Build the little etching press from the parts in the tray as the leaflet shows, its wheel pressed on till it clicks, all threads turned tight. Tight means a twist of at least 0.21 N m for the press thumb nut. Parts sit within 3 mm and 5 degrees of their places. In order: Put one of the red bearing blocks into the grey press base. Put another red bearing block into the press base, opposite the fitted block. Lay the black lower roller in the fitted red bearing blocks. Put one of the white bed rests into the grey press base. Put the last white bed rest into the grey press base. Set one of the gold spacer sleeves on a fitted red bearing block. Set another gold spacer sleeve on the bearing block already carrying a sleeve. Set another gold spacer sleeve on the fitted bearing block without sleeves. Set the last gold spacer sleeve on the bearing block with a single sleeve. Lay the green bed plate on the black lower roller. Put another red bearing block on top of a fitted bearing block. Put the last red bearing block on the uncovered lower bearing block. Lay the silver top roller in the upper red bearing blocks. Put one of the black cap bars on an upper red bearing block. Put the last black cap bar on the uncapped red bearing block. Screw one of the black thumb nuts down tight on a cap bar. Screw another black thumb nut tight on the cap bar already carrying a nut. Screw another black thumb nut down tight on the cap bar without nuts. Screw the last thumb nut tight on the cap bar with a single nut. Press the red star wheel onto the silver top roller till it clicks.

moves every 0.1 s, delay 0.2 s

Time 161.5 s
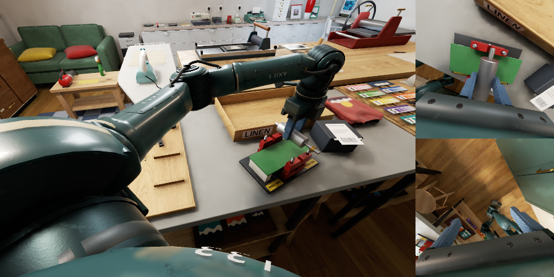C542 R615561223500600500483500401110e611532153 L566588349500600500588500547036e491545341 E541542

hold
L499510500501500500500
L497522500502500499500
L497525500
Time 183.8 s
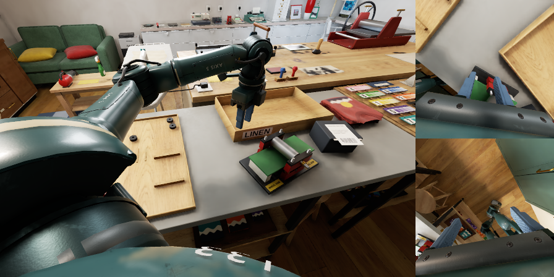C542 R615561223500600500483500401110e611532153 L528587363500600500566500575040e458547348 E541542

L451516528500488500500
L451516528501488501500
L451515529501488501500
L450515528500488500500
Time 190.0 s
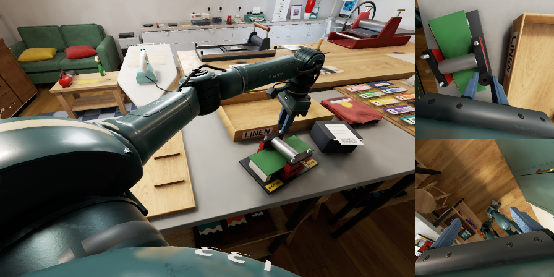C542 R615561223500600500483500401110e611532153 L567594366500600501496499600028e496547339 E541542

hold
hold
hold
L500501501500500500500
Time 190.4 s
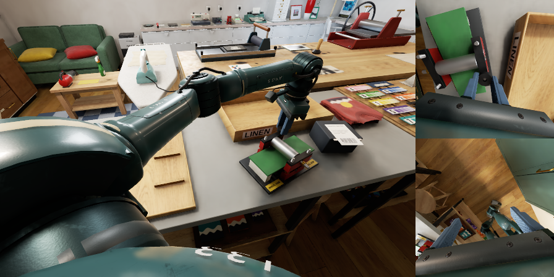C542 R615561224500600500483500401110e611533153 L567596366500600501496499600027e496548339 E541542

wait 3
L500501501500523500500
L500501501500546499500
L500501501500555499500
L500501502500556500500
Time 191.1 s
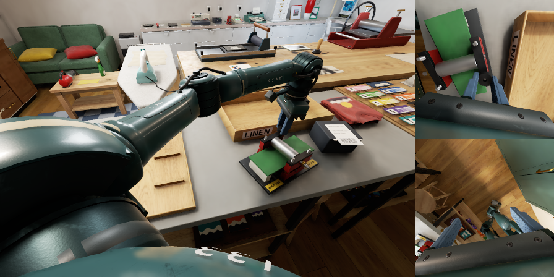C542 R615561223500600500483500401110e611532153 L567596366500600501508499600027e496548339 E541542

L500501502499556500500
L500501502499556500500
L500501502500556500500
L501501502500556500500
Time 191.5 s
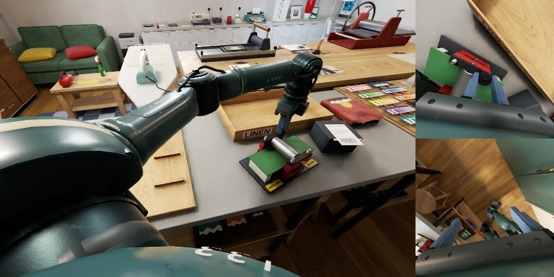C542 R615561224500600500483500401110e611532153 L567596366501600501578499563027e496548340 E541542

L501501502500556500500
L501501502500556500500
L501501502500556500500
L501501502500556500500
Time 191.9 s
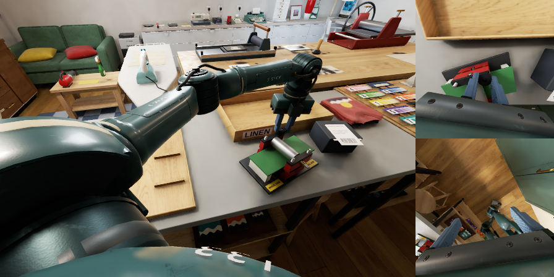C542 R615561224500600500483500401110e611533153 L567597366501600501599499486027e496547340 E541542

L501501502500556500500
L501501502500557500500
L501501502500557500500
L501501502500556500500
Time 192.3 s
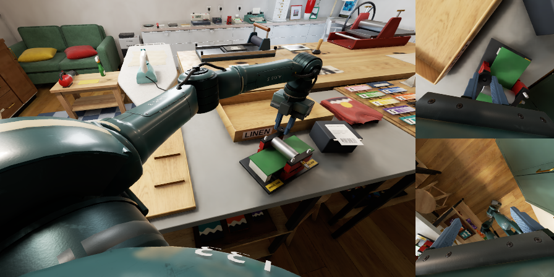C542 R615561224500600500483500401110e611532153 L567597366500600501557501418027e496546340 E541542

L501501502499556500500
L501501502499556500500
L501501502499556499500
L501500502499556499500
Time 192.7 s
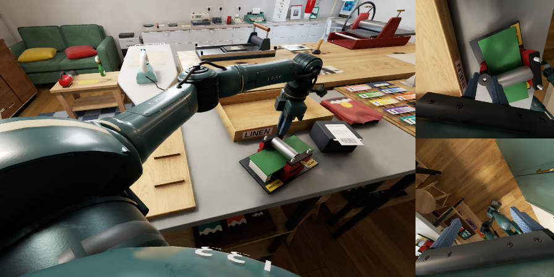C542 R615561224500600500483500401110e611532153 L567597366500600501478501402027e496545340 E541542

L501500501499556500500
L501500501499556500500
L501500501499557500500
L501500502499557500500
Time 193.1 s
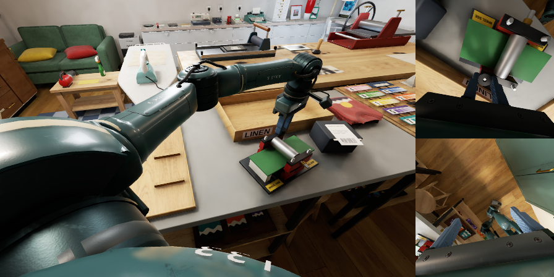C542 R615561223500600500483500401110e611533153 L567597366500600501414501449027e495545340 E541542

L501500502499556500500
L501500502500556500500
L501500501500556500500
L501500501500552500500
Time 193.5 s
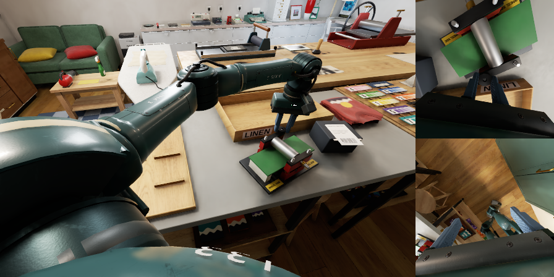C542 R615561224500600500483500401110e611532153 L567597366501600501404501529027e495544340 E541542

L501500502500533500500
L501500502500513500500
hold
hold
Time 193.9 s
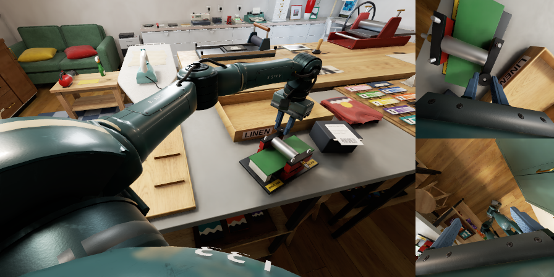C542 R615561224500600500483500401110e611532153 L567597366501600501444500583027e495544340 E541542

L500501501
hold
hold
hold
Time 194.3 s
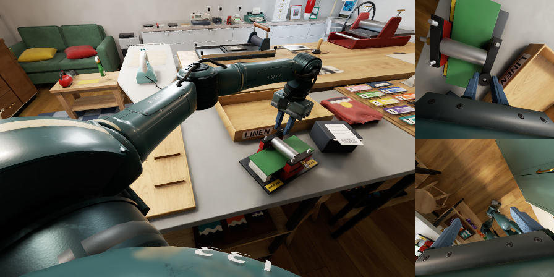C542 R615561223500600500483500401110e611532153 L567597366501600501446500584027e495544340 E541542

L500500500
hold
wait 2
L500500501500497500510
L500500501500478500500
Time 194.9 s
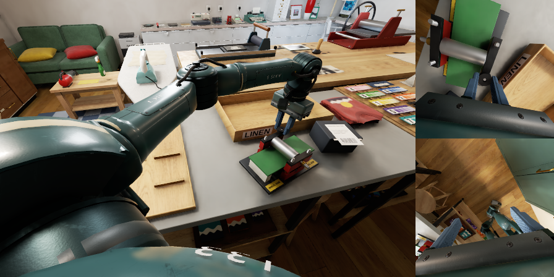C542 R615561223500600500483500401110e611532153 L567597366501600501446500584027e495544340 E541542

L501500501501458500500
L501500500501449500500
L501500500500448500500
L500500500500448500500
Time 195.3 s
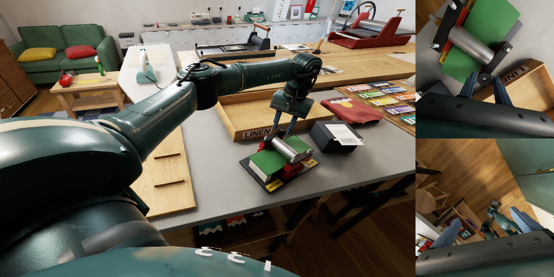C542 R615561223500600500483500401110e611532153 L567597366501600501417500556037e495544340 E541542

L500500500500447500500
L500500500500447500500
L500500500500447500500
L500500500501447500500
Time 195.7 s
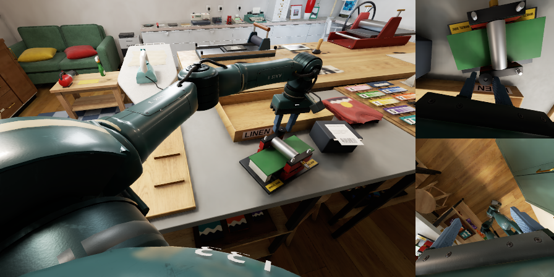C542 R615561223500600500483500401110e611532153 L567597366501600501402501481037e496544340 E541542

L500500500501447500500
L500500500500447500500
L500500500500447500500
L500500500501447500500
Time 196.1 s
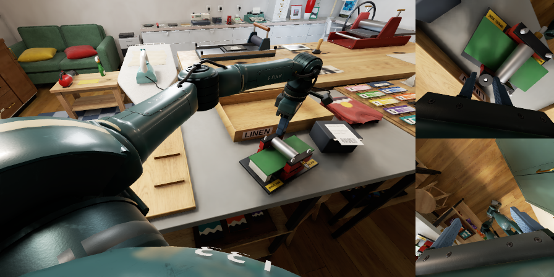C542 R615561223500600500483500401110e611532153 L567597366501600501444501417037e496545340 E541542

L500500500501447500500
L500500500500448500500
L500500500500448500500
L500500500501447500500
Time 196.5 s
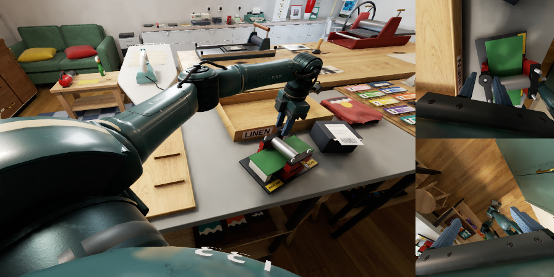C542 R615561223500600500483500401110e611532153 L567597366500600501519501402037e496545339 E541542

L500500500501447500500
L500500500500447500500
L500501500500447500500
L500501500501447500500
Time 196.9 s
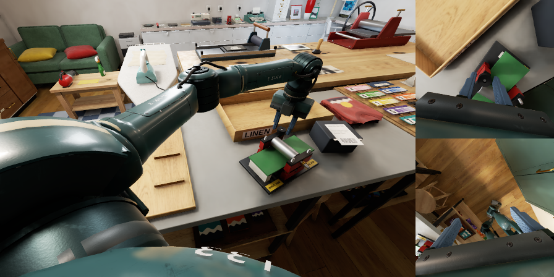C542 R615561223500600500483500401110e611532153 L567597366500600501583500444037e496545339 E541542

L500500500501447500500
L500500500500447500500
L500500499500455500487
L500500499500491500500
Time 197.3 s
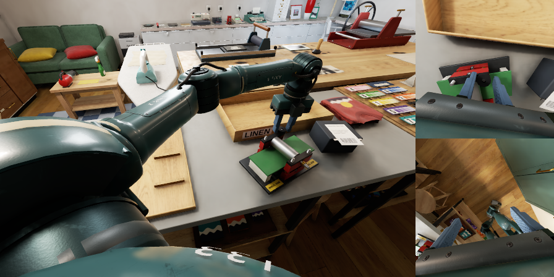C542 R615561223500600500483500401110e611532153 L567597366501600501598499519037e496546339 E541542

L499500500500530500500
L501500501500549500500
L501500501499553500500
L501500501499553500495
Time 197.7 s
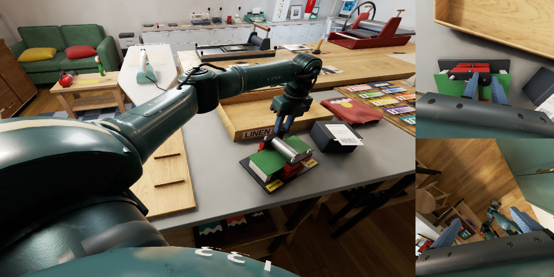C542 R615561223500600500483500401110e611532153 L567597366500600501599499516028e495546340 E541542

L501500501500554499500
L501500501500553499500
L500500501500553500500
L500500501499553500500
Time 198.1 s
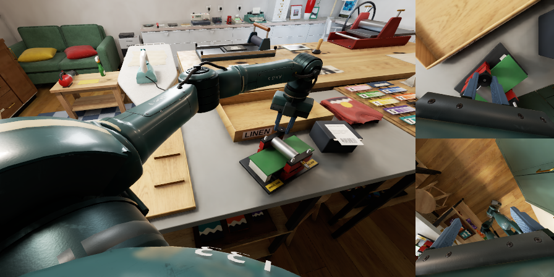C542 R615561223500600500483500401110e611532153 L567597366500600501581501441027e496545339 E541542

L500500501499553500500
L500500501499553500500
L500500501499553500500
L500500501499553500500
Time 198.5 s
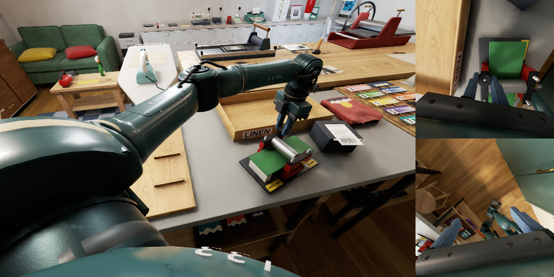C542 R615561223500600500483500401110e611532153 L567597366500600502516502401027e496545340 E541542

L500500502499552500500
L500500502499552500500
L500500502499553500500
L500499502499553500500
